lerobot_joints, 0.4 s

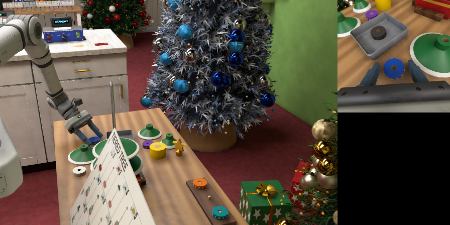R joints -52 76 80 -54 62 -25, 504 317 736, 40 -65 -64, -86 -51 -1, 64. Torso joints 572. Camera 83 -911 1429, 49 77 -41, 84 -54 0
{"j1.pos": -52.5, "j2.pos": 76.1, "j3.pos": 79.6, "j4.pos": -54.1, "j5.pos": 61.7, "j6.pos": -25.1, "grip.pos": 58, "t1.pos": 572.5}

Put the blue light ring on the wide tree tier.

{"j1.pos": -52.5, "j2.pos": 76.2, "j3.pos": 79.5, "j4.pos": -54.0, "j5.pos": 61.8, "j6.pos": -25.2, "grip.pos": 11, "t1.pos": 572.5}
